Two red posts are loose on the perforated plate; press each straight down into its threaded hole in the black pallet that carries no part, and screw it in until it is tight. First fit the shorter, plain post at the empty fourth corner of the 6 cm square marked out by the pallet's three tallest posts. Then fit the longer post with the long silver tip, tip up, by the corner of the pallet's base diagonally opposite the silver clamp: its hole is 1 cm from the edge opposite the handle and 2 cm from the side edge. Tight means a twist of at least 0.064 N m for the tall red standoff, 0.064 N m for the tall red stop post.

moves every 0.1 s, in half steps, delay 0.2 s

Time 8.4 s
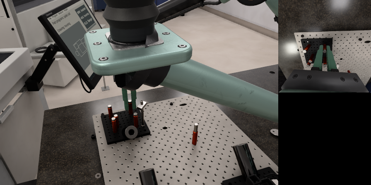C533 R489602387500600500600500505011

R498504501500614500500
R498504501500616500500
R498504501500614500500
R498504501500614500500
R498504501500614500500
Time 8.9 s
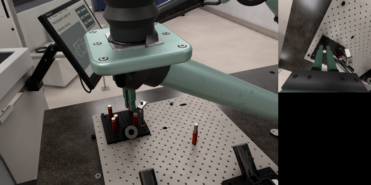C533 R489602387500600500556500417011

R498504501500616500500
R498502501500616500500
R498502501500614500500
R500502500500616500500
R500502500500614500500
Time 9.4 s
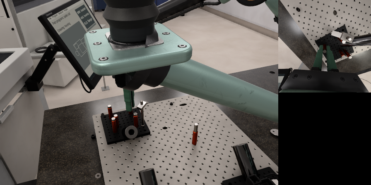C533 R489602387500600500459500409011

R500502500500614500500
R501502502500612500500
R501502502500614500500
R501502502500614500500
R501502502500614500500
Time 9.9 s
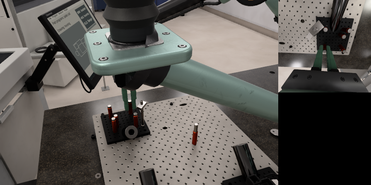C533 R488602387500600500401500488011

R501502502500614500500
R501502502500612500500
R501502502500612500500
R501500502500614500500
R501500502500610500500
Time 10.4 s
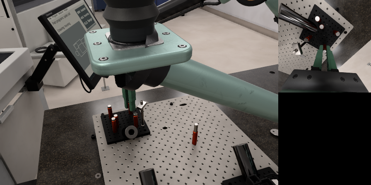C533 R488602387500600500437499578011

R501500502499592498500
R501500502499566498500
R500500500500536500500
hold
hold
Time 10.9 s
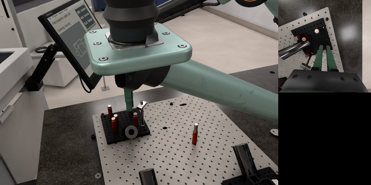C533 R488602387500600500518500598011

hold
R504500498
R507500497
R512500493
R515500489
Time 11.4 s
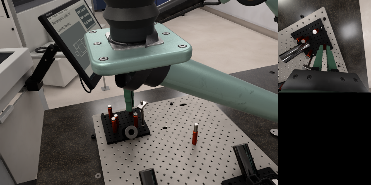C533 R489602387499600500524500597011

R519500487
R519500487
R519500487
R519500487
R513500490
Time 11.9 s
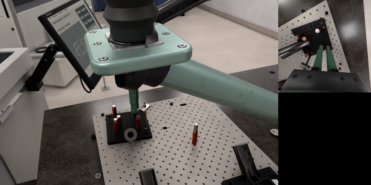C533 R493602385500600500524500597011

R508500494
hold
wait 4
R500500500500500500511
hold
hold
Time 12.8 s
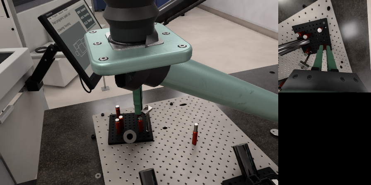C533 R495602383500600500524500597011

R500500500
R500500500500488500500
R500500500500464500500
R500500500500434500500
R500500500500406500500
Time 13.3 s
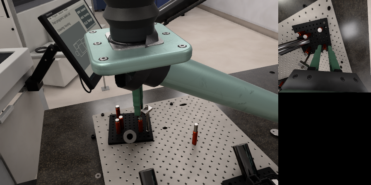C533 R495602383500600500521500598022

R500500500500388500500
R500500500500382500500
R500500500500382500500
R500500500500382500500
R500500500499380498500
